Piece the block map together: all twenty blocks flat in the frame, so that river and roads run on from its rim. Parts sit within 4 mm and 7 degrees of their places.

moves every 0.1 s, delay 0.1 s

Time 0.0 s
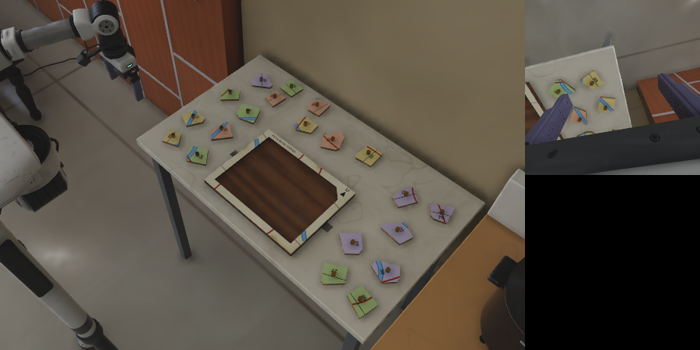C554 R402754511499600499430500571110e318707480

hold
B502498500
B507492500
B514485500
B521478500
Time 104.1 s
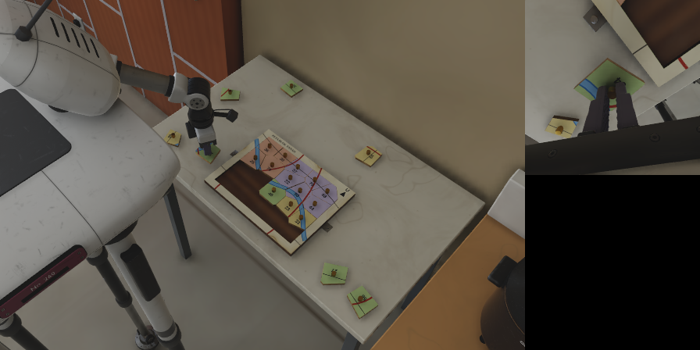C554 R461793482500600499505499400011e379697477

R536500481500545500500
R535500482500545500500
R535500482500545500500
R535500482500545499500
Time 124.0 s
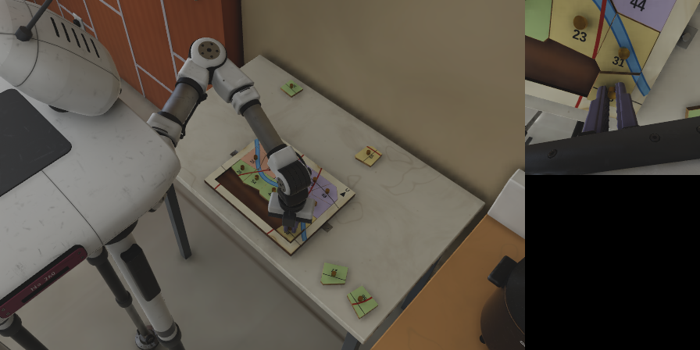C554 R513800424499600500598501478010e463714492

R500503500
R500502500500500500520
hold
hold
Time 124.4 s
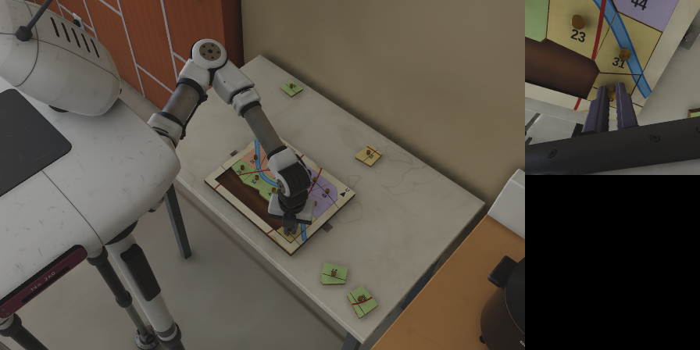C554 R513801424499600500598501478010e464714492

hold
hold
hold
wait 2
R501492500
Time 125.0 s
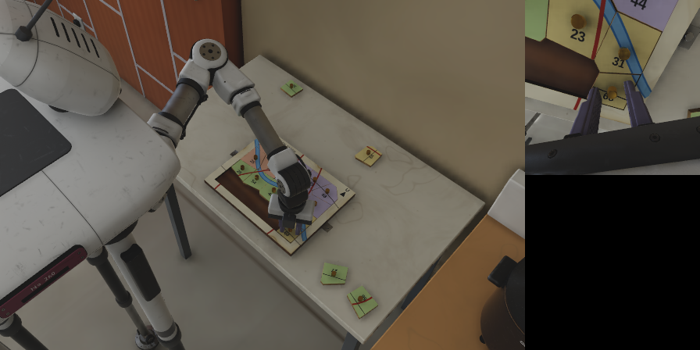C554 R513801424499600500598501478030e464714492

R503484503
R509482512
R519485522
R529491532
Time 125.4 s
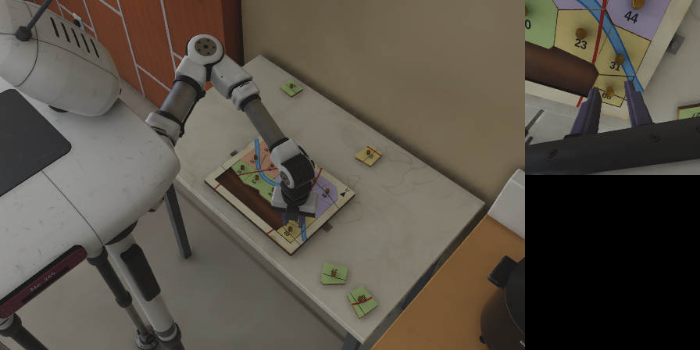C554 R519794430499600500598501478030e461710493

R537497541
R541500546e501508501
R541500546
R541500546
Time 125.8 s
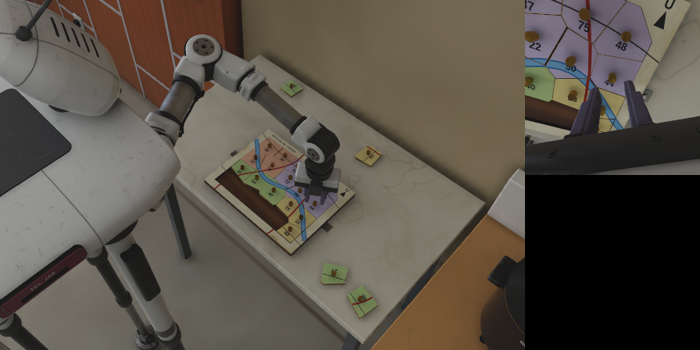C554 R535794447498600500598501478030e462712493

R542500546
R542500546
R542501546
R542501546
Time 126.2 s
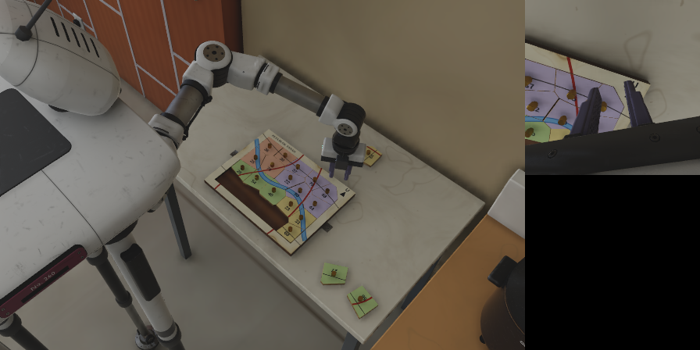C554 R555794470498600500598502478030e469716490

R541501545
R538501541
R533503537
R524507527
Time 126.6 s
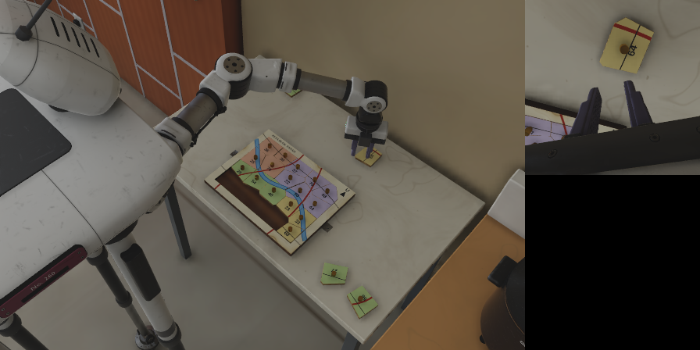C554 R571795487498600499598501478030e482720483

R516510516
R508510508
R503509502
R501505500
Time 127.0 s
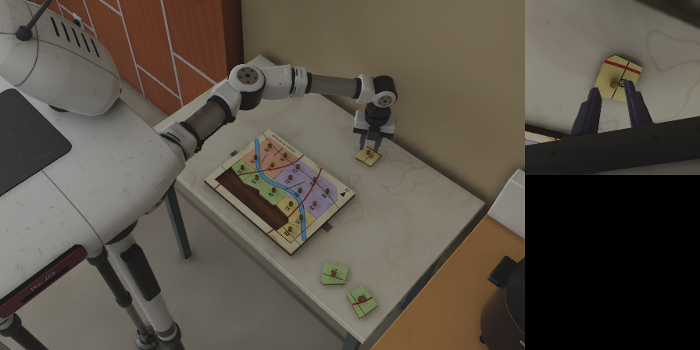C554 R574798490499600500598501478030e486724480

hold
hold
R500506500
R501512500
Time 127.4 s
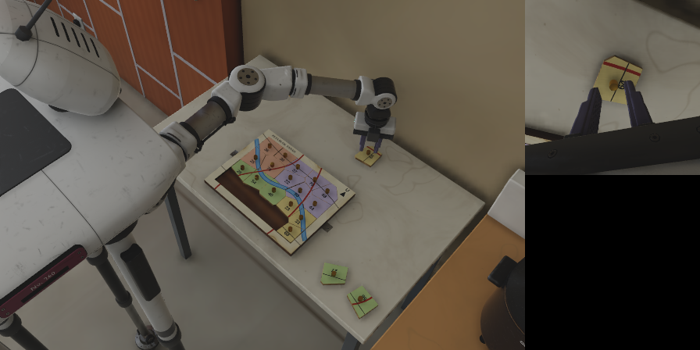C554 R574800490499600500598501478030e487724480

R501513500
R500509500500500500470
R500504500
R500501500
